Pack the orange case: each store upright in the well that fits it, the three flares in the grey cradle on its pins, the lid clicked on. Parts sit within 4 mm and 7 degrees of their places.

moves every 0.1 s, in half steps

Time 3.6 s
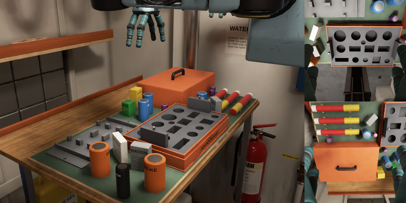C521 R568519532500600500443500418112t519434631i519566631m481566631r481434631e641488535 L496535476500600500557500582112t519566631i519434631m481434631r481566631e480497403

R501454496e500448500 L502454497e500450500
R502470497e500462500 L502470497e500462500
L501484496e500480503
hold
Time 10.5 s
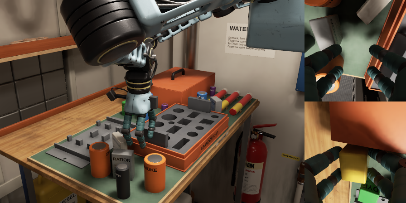C521 R483597541475596514584529453032t519476630i519524631m481524631r481476630e565508523 L492593421500600500535500594037t519527631i519473631m481473631r481527631e484512349

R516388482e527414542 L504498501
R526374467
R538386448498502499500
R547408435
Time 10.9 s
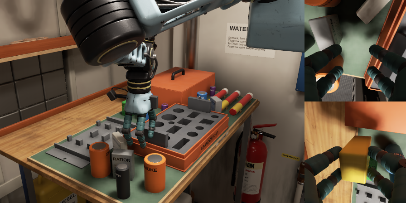C521 R486580537474596515583530453032t519476630i519524631m481524631r481476630e570494530 L492593421500600500535500594037t519527631i519473631m481473631r481527631e484512349

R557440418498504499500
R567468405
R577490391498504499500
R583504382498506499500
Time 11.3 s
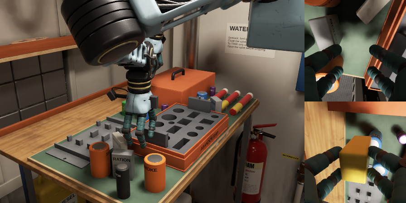C521 R495573524474595515582530452032t519476630i519524631m481524631r481476630e576485533 L492593421500600500535500594037t519527631i519473631m481473631r481527631e484512350

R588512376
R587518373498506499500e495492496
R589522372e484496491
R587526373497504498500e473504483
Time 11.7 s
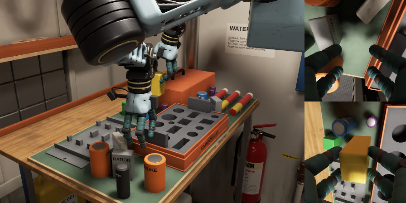C521 R507575507475595516581530449032t519476630i519524631m481525631r481476630e576483533 L492593421500600500535500594037t519527631i519473631m481473631r481527631e484512350

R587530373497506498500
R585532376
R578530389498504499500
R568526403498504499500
